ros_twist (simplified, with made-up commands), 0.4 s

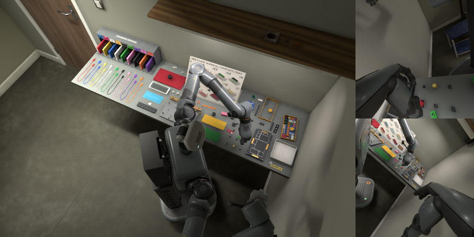R 276 -317 1179, -4 -24 -97, 65 73 -21, 96, tips 17 -13 122, 29 106 123, 6 107 125, -18 107 121. L 415 111 879, 0 0 -100, 7 100 0, 14, tips 17 -24 108, 26 -65 109, 6 -44 75, -13 -40 66. Base. Camera 14 -427 2304, 2 48 -88, 98 -20 -8

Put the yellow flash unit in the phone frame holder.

right_twist: {linear: {x: 0.000, y: 0.000, z: 0.000}, angular: {x: 0.00, y: 0.00, z: 0.00}}
right_gripper: {position: 0.096}
right_thumb: {thumb_x: 0.000, thumb_y: 0.000, thumb_z: 0.000}
right_index: {index_x: 0.000, index_y: 0.000, index_z: 0.000}
right_middle: {middle_x: 0.000, middle_y: 0.000, middle_z: 0.000}
right_ring: {ring_x: 0.000, ring_y: 0.000, ring_z: 0.000}
left_twist: {linear: {x: -0.080, y: -0.033, z: -0.046}, angular: {x: 0.00, y: 0.00, z: -0.77}}
left_gripper: {position: 0.008}
left_thumb: {thumb_x: 0.001, thumb_y: -0.015, thumb_z: 0.000}
left_index: {index_x: 0.000, index_y: 0.001, index_z: 0.003}
left_middle: {middle_x: 0.000, middle_y: 0.001, middle_z: 0.001}
left_ring: {ring_x: 0.000, ring_y: 0.000, ring_z: 0.003}
cmd_vel: {linear: {x: 0.000, y: 0.000}, angular: {z: 0.000}}
